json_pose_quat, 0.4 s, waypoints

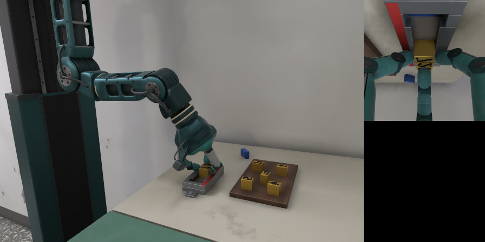R 363 158 867, -13 55 -83, -94 21 28, 22, tips 0 -25 152, 22 13 152, -7 4 145. Camera 745 -367 1129, -64 73 -22, 76 65 -4
{"arm": {"position": [0.363, 0.158, 0.867], "rotation": [0.117, -0.569, 0.768, 0.269], "gripper": 0.022, "thumb": [0.000, -0.025, 0.152], "index": [0.022, 0.013, 0.152], "middle": [-0.007, 0.004, 0.145]}}

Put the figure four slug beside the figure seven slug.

{"arm": {"position": [0.367, 0.158, 0.889], "rotation": [0.130, -0.512, 0.795, 0.300], "gripper": 0.034, "thumb": [0.000, -0.026, 0.152], "index": [0.023, 0.013, 0.152], "middle": [-0.022, 0.013, 0.152]}}
